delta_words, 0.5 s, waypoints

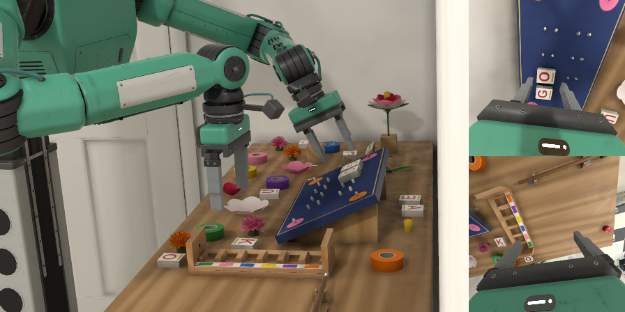R -36 381 1242, -1 100 0, -34 -1 -94, 110. L 189 431 1647, 38 92 -10, -87 40 29, 57. Base. Camera 578, -2 25 97, 100 8 0

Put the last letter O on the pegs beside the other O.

R right 0 L left 95 up 56 near 38 tipaway 15 cw 42 tipleft 1 B500500500
